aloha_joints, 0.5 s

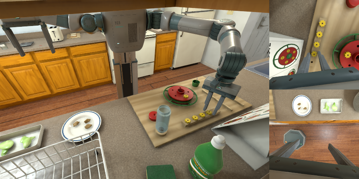R joints 19 104 5 125 -65 101 -145, 353 -489 316, 0 0 -100, 0 -100 0, 128. L joints 86 40 -95 79 88 -82 -19, 702 306 50, 0 0 -100, -85 -53 0, 33. Torso joints 782. Base. Camera 1059 -147 519, -79 16 -59, 22 98 -3
[1.507, 0.698, -1.659, 1.373, 1.543, -1.435, -0.330, 0.26, 0.332, 1.820, 0.084, 2.177, -1.127, 1.768, -2.522, 1.00, 0.782, 0.000, 0.000, 0.000]

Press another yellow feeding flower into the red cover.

[1.493, 0.693, -1.660, 1.365, 1.535, -1.424, -0.331, 0.00, 0.332, 1.820, 0.084, 2.177, -1.127, 1.768, -2.522, 1.00, 0.782, 0.000, 0.000, 0.000]
